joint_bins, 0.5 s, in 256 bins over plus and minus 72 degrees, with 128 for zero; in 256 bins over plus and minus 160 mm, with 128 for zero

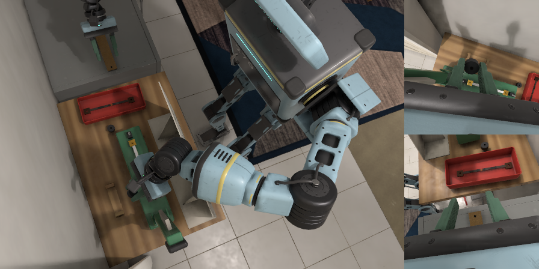R joints 68 81 -67 100 -54 56 -80, 435 -364 124, 17 68 -71, 98 -20 4, 51. L joints 139 26 -120 97 -97 58 67, 608 127 291, 54 -4 -84, -10 -99 -2, 25. Torso joints 463. Base. Camera 637 288 1264, -27 -19 -94, -83 55 12

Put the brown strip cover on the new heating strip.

119 132 129 101 145 145 98 125 128 128 128 128 128 128 128 0 128 128 128 128
